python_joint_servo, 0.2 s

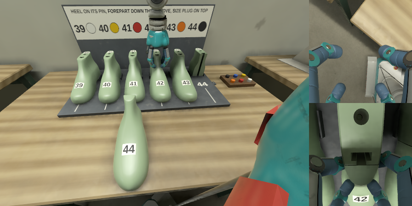R joints 68 66 -82 94 -97 70 34, 481 -362 106, 4 -6 -100, -99 -17 -3, 35, tips 0 -26 122, 28 0 122, 0 22 122, -21 0 121. L joints 50 83 -48 135 -107 80 23, 385 325 224, 31 0 -95, 71 -66 23, 65, tips 0 39 123, 39 0 123, 0 -39 123, -39 0 123. Torso joints 508. Base. Head -40 43. Camera 139 -54 307, 56 -47 -68, -65 -76 0
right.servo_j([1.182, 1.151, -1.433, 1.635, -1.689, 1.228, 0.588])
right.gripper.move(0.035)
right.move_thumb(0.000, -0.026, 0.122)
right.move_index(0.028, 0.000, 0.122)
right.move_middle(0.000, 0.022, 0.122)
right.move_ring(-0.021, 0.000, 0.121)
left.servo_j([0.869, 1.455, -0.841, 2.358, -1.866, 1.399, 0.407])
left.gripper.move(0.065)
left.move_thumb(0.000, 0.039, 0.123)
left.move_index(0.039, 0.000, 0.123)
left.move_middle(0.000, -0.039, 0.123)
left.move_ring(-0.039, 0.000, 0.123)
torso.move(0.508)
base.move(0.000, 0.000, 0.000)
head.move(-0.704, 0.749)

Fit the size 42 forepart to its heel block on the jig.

right.servo_j([1.181, 1.150, -1.433, 1.632, -1.684, 1.228, 0.585])
right.gripper.move(0.038)
right.move_thumb(0.000, -0.028, 0.122)
right.move_index(0.029, 0.000, 0.122)
right.move_middle(0.000, 0.025, 0.122)
right.move_ring(-0.024, 0.000, 0.121)
left.servo_j([0.870, 1.453, -0.841, 2.358, -1.866, 1.400, 0.407])
head.move(-0.703, 0.749)
